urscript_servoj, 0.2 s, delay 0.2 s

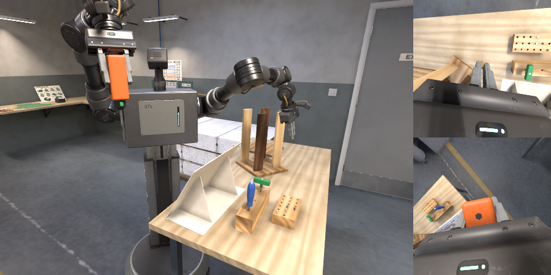R joints 148 6 -125 59 -75 48 127, 614 -143 602, 42 12 -90, 27 -96 0, 42. L joints 117 4 81 121 70 16 -12, 314 608 322, 2 26 -97, 52 -83 -21, 6. Torso joints 746. Base. Camera 1234 -88 636, -92 26 -30, 27 96 1
servoj([2.5809, 0.0979, -2.1871, 1.0326, -1.3005, 0.8396, 2.2215]) # right
rq_move(158) # right
servoj([2.0478, 0.0628, 1.4091, 2.1075, 1.2176, 0.2811, -0.2055]) # left
rq_move(241) # left
set_torso([0.746])
set_base([0.000, 0.000, 0.0000])

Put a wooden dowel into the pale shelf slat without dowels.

servoj([2.5838, 0.0961, -2.1900, 1.0289, -1.3020, 0.8442, 2.2183]) # right
rq_move(181) # right
servoj([2.2036, 0.1501, 1.1984, 2.1816, 1.1793, 0.4182, -0.4753]) # left
rq_move(255) # left
set_base([0.000, 0.000, 0.0001])
